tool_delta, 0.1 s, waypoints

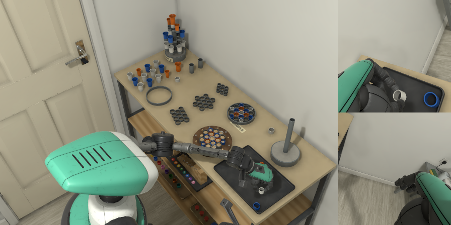R 188 1134 507, 0 100 0, 97 0 23, 96, tips 15 -12 123, 21 106 124, 4 106 125, -13 107 122, -28 104 102. L 265 1326 844, 4 100 0, -100 4 4, 7, tips 15 -30 124, 16 -61 126, 6 -44 67, -10 -40 59, -21 -40 53. Base. Camera 1395, -6 71 70, 100 8 0

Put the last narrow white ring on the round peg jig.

R501499499500500500500 L414562494499500494493t501493499i501507498m500499497r499497498l500498499 B501500500
